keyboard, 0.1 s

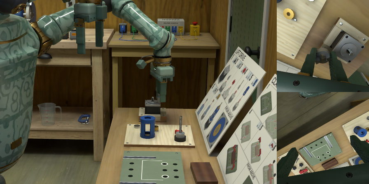R -132 227 1281, 0 100 0, 32 0 95, 110. L 85 469 1596, 1 100 1, -29 -1 96, 27. Base. Camera 565, 0 27 96, 100 -1 0

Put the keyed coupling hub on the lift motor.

L> a6 r4 w10 q8 x27
